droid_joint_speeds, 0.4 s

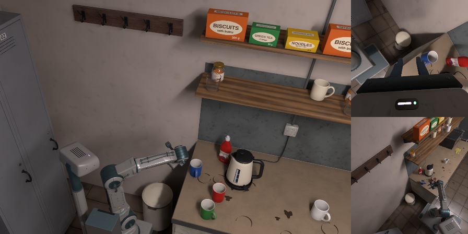R joints 34 -12 -18 102 29 83 62, 338 -210 259, 49 24 -84, 81 -49 33, 36. Torso joints 345. Camera -873 -503 1577, 76 19 -62, 27 -96 3

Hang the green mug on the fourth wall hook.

[0.00, 0.13, -0.07, 0.00, -0.38, -0.17, -0.62, 0.67, 0.000]
